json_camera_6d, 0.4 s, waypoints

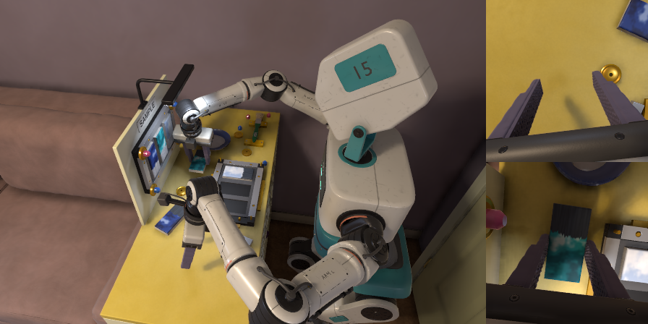R -163 -10 1213, 3 57 82, 98 13 -13, 53. L -154 246 900, -25 70 67, -2 -69 72, 75. Base. Camera 884, 0 -72 -69
{"right": {"position": [-0.163, -0.010, 1.213], "rotation": [0.176, -0.815, 0.553, 0.984, 0.127, -0.127], "gripper": 0.053}, "left": {"position": [-0.154, 0.246, 0.900], "rotation": [-0.969, -0.168, -0.182, -0.016, -0.690, 0.723], "gripper": 0.075}, "base": [0.000, 0.000, 0.000]}

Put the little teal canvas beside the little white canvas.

{"right": {"position": [-0.119, 0.003, 1.173], "rotation": [0.624, -0.664, 0.412, 0.771, 0.439, -0.461], "gripper": 0.049}, "left": {"position": [-0.154, 0.246, 0.900], "rotation": [-0.969, -0.168, -0.182, -0.016, -0.690, 0.723], "gripper": 0.075}, "base": [0.000, 0.000, 0.000]}
